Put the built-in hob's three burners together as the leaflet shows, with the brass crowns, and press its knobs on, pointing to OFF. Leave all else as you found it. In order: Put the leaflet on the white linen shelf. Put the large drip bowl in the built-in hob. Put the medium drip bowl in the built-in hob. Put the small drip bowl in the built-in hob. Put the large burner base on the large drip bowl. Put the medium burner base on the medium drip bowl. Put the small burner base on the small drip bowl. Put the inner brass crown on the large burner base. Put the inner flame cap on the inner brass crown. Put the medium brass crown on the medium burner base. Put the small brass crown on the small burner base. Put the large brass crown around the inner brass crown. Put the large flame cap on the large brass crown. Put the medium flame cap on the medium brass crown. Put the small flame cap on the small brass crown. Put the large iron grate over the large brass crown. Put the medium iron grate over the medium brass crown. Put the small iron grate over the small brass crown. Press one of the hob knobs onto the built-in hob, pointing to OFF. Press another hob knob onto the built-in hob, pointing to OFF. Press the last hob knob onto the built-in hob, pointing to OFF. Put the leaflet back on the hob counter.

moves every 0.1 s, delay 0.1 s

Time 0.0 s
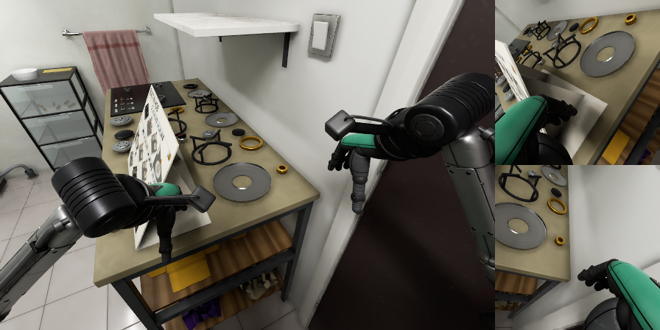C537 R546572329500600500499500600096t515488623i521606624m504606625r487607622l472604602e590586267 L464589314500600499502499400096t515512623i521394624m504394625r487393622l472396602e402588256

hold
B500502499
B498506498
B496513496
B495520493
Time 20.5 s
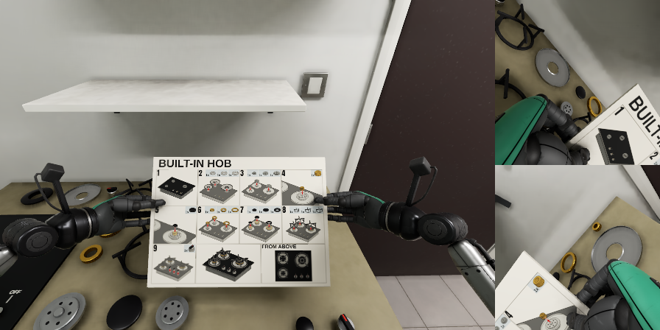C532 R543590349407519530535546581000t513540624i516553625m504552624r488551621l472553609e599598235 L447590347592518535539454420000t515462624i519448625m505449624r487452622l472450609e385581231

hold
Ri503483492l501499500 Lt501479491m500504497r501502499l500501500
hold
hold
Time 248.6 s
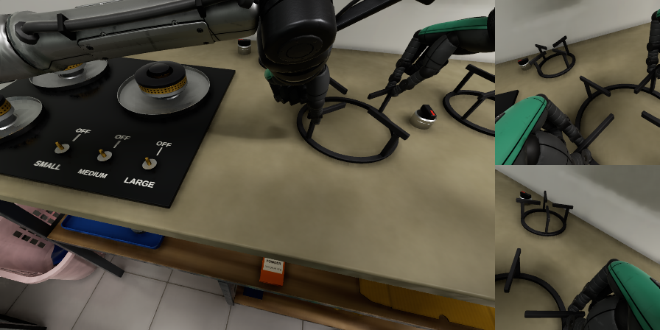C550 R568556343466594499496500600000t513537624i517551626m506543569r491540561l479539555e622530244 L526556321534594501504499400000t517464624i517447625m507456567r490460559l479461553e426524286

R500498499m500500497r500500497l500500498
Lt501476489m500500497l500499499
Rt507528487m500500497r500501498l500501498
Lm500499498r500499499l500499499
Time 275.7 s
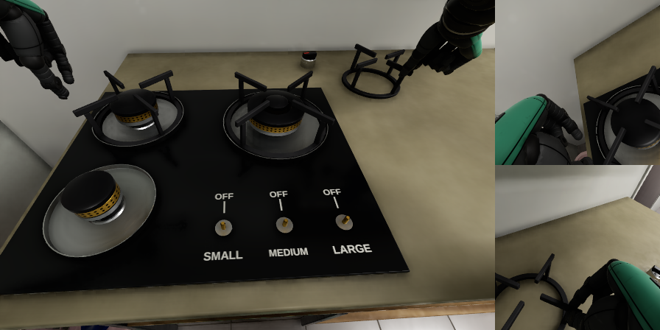C550 R582556355486594532591499542000t516542624i518557625m506544566r490541558l479540553e614526259 L431545324499600499527499404012t515473624i515434626m506457574r490460566l478461559e378525247

R501500477499507500500e505497492
R500500486m500501498r500501499l500501499
R500499495
hold
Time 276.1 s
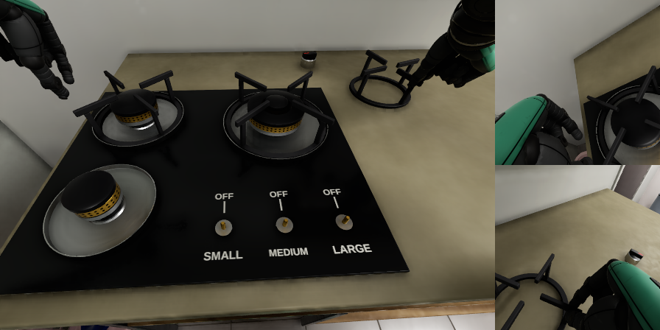C550 R582556348489594533594499535000t516542624i518557625m506544563r490541557l478541551e616525256 L431545324499600499527499404012t515473624i515434626m506457574r490460566l478461559e378525247

Rr500502499
Rt501512495i501487495r500501499
Rt500504499i500496499r499500500
R500498499t500499500i500501500r500499501
Rt500499500i500501500
R500499500t500498500i500502500
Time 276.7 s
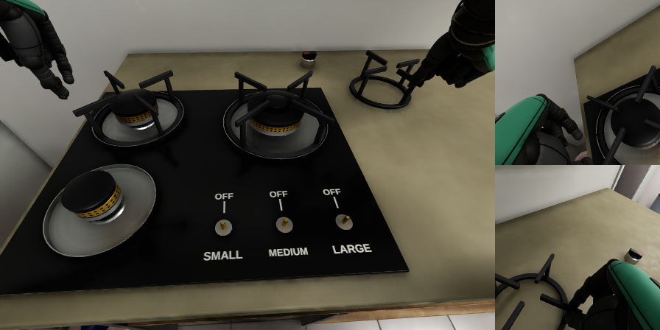C550 R582555348488594532594500535000t516540625i518559626m506545563r490542557l478541551e616525256 L431545324499600499527499404012t515473624i515434626m506457574r490460566l478461559e378525247

Rt500498500i500502500
R500498500t500493500i499505500m500500502r500499501l500499501
R500488499t500488500i499509500m500499506r500499502l500499504
R500477499i498507500r500499506l500499503
R500473500i498503500m500500506l501499506
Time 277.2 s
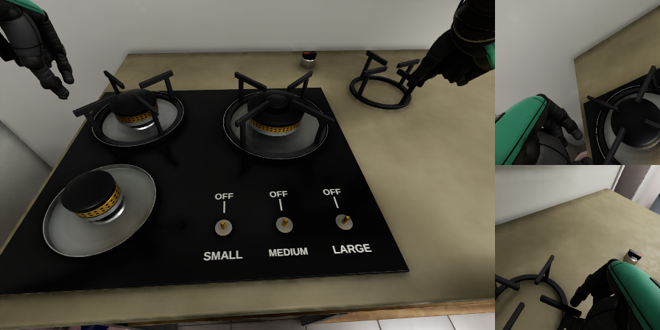C550 R582552348488594532594500535009t516531625i517566626m506544567r490541558l478540553e615524257 L431545324499600499527499404012t515473624i515434626m506457574r490460566l478461559e378525247

R500475500m500500506l501499504
R500485499t499499500r500500502l501499504
Rm500500502r500500502l500500502
Rm500500501r500500502
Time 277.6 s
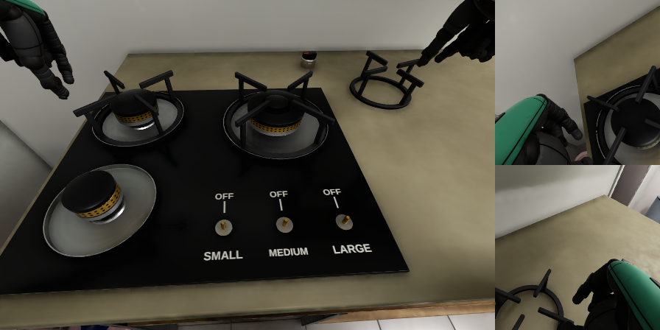C550 R582544348488594532594500535014t515527624i515567626m507544573r490540564l479539559e615522258 L431545324499600499527499404012t515473624i515434626m506457574r490460566l478461559e378525247

R500500500r500500502
R499500500m500500501 L501500500t500501500i500499500
R496500502500497499500 L510500504500500499500
R492499504500492499500 L521500509501499497500
R487500507500488500500 L533499515502499495500
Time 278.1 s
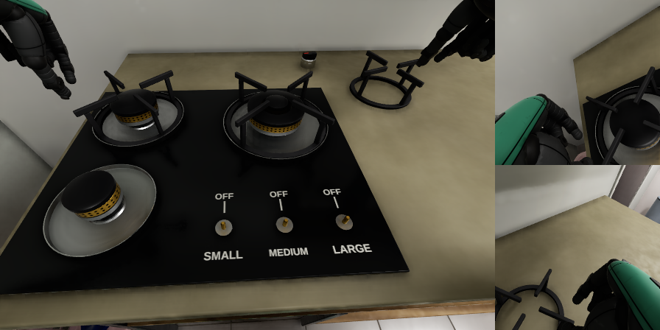C550 R581544348488594532592499538014t515527624i515567626m507543574r490540566l478539559e615522258 L434545326501600499527499404014t515474624i515433626m506457574r490460566l478461559e380525251

R484500508500485500500 L542499519502498494500
R482499509500483500500e499498501 L546500521502498494500
R482499510500482501500e499498501 L547500522502498494500
R481499510500482501500e499498501 L548499522502499493500
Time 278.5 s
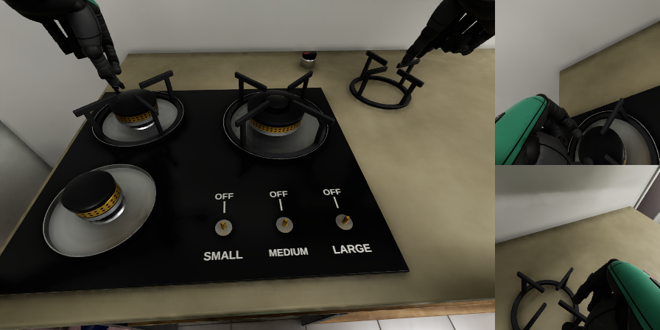C550 R574544352481594528581499558014t515527624i515567626m507543574r490540566l478539559e614522259 L452545334509600502530499405014t515474624i515433626m506457574r490460566l478461559e390525265

R481500509500482500500e498501503 L548499521503499493500
R481499509501482500500e498501503 L548500521503498494500
R481499509501483500500 L547500521503498494500
R481499510500483500500 L547499521503498493500e534497521
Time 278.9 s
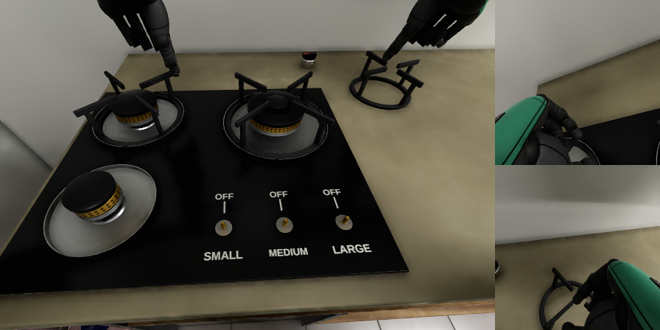C550 R565544356475594522563499578014t515527624i515567626m507543574r490540566l478539559e613522261 L473545343518598505532499405014t515474624i515433626m506457574r490460566l478461559e404524277

R481499510500482500500 L547499521503498493500e535497519
R480499510500482501500 L546499521503499493500e536498517
R481500510500483501500 L544500520503499494500
R481499510501482500500 L535499516503499495500
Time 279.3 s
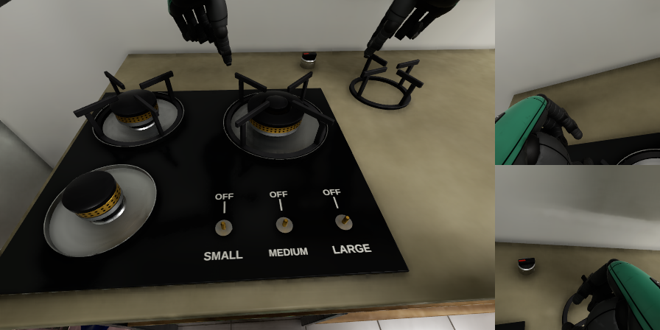C550 R557544360470594514541500591014t515527624i515567626m507543574r490540566l478539559e610522265 L494545352527596508534498406014t515474624i515433626m506457574r490460566l478461559e420523284

R481499509501482500500 L525500511502499496500
R480498509500482500500 L512499506
R480499510500483500500
R480500510500483501500
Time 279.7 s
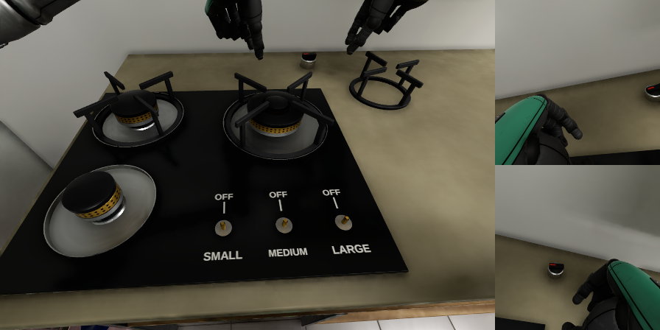C550 R548544364468594505515500599014t515527624i515567626m507543574r490540566l478539559e605523270 L503545357531594511535499406014t515474624i515433626m506457574r490460566l478461559e426524286

R480499510501482501500
R480499510501482500500
R480499509500483500500
R480499509500483500500
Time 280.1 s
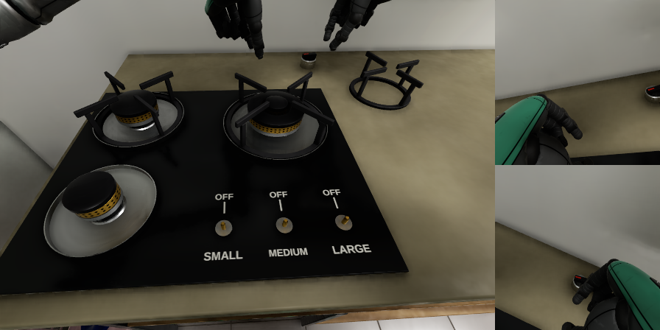C550 R540544369467594497489500599014t515527624i515567626m507543574r490540566l478539559e598524276 L503545357532594511535499406014t515474624i515433626m506457574r490460566l478461559e425524286

R482499509501484500500
R486499507501487500500
R490500505500491500500
R494500503500495500500
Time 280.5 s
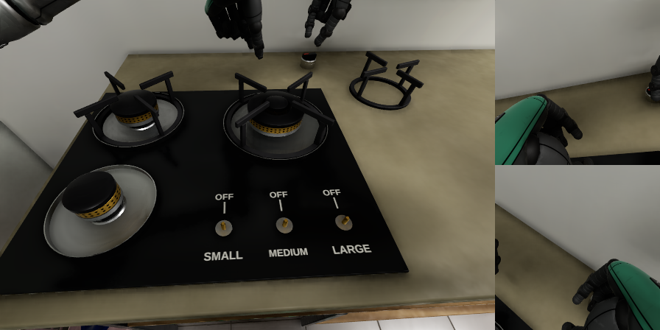C550 R533544372469594490468500595014t515527624i515567626m507543574r490540566l478539559e590525281 L503545357532594511535499406014t515474624i515433626m506457574r490460566l478461559e425524286

hold
hold
R501499499
B500499500
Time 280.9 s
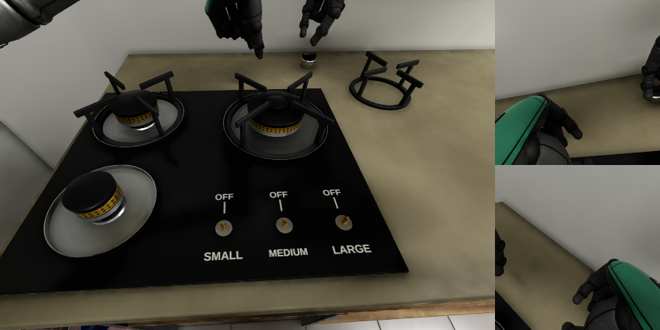C550 R532544372469594489465500594014t515527624i515567626m507543574r490540566l478539559e589525282 L503545357532594511535499406014t515474624i515433626m506457574r490460566l478461559e425524286

B500494500
B499483500
B498471500
B496460500
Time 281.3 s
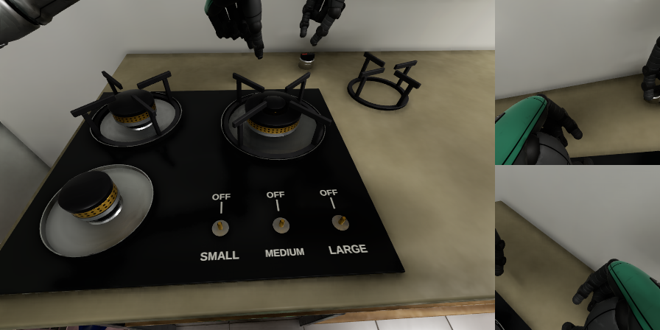C550 R532544372470595489465500594014t515527624i515567626m507543574r490540566l478539559e592525282 L503545357532594511535499406014t515474624i515433626m506457574r490460566l478461559e428524286

B496451499
B496445499
B496442500
B495441500
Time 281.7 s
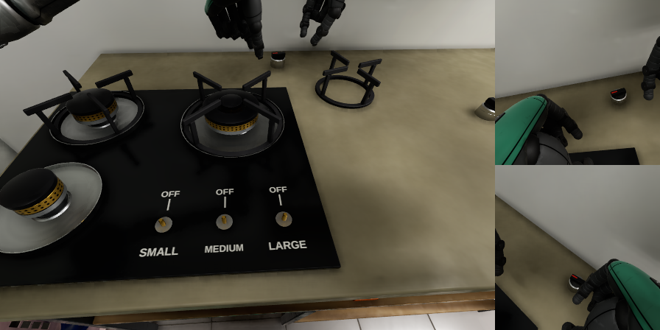C550 R532544372469594489465500594014t515527624i515567626m507543574r490540566l478539559e592525282 L503545357532594511535499406014t515474624i515433626m506457574r490460566l478461559e429524286

B495442500
B496447499
B497454499
B497463500
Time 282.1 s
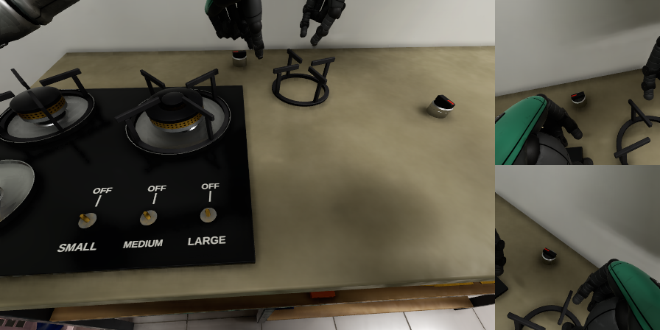C550 R532544372469594489465500594014t515527624i515567626m507543574r490540566l478539559e591525282 L503545357531594511535499406014t515474624i515433626m506457574r490460566l478461559e427524286

B498474500
B499486500
hold
hold
